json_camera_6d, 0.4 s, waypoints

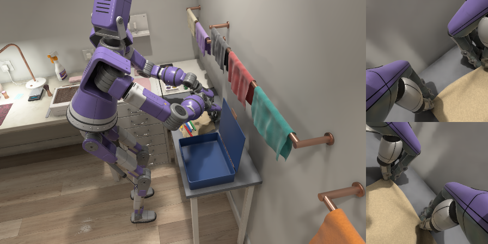R 179 -19 1557, 6 75 65, 84 -39 37, 0, tips 15 42 125, 22 52 126, 5 45 125, -13 47 121. L 158 -102 1655, 7 76 65, -99 12 -3, 0, tips 15 -39 125, 22 -50 126, 4 -49 126, -12 -47 122. Base. Camera 1757, -6 -75 -65
{"right": {"position": [0.179, -0.019, 1.557], "rotation": [-0.533, -0.529, 0.660, 0.844, -0.390, 0.369], "gripper": 0.000, "thumb": [0.015, 0.042, 0.125], "index": [0.022, 0.052, 0.126], "middle": [0.005, 0.045, 0.125], "ring": [-0.013, 0.047, 0.121]}, "left": {"position": [0.158, -0.102, 1.655], "rotation": [0.102, 0.644, -0.758, -0.993, 0.117, -0.035], "gripper": 0.000, "thumb": [0.015, -0.039, 0.125], "index": [0.022, -0.050, 0.126], "middle": [0.004, -0.049, 0.126], "ring": [-0.012, -0.047, 0.122]}, "base": [0.000, 0.000, 0.000]}

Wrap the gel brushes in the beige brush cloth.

{"right": {"position": [0.180, -0.019, 1.558], "rotation": [-0.523, -0.532, 0.666, 0.850, -0.384, 0.360], "gripper": 0.000, "thumb": [0.016, 0.055, 0.121], "index": [0.020, 0.042, 0.122], "middle": [0.005, 0.044, 0.124], "ring": [-0.013, 0.046, 0.121]}, "left": {"position": [0.161, -0.102, 1.656], "rotation": [0.103, 0.645, -0.757, -0.992, 0.118, -0.034], "gripper": 0.000, "thumb": [0.016, -0.051, 0.122], "index": [0.021, -0.042, 0.123], "middle": [0.004, -0.047, 0.124], "ring": [-0.012, -0.047, 0.122]}, "base": [0.000, 0.000, 0.000]}
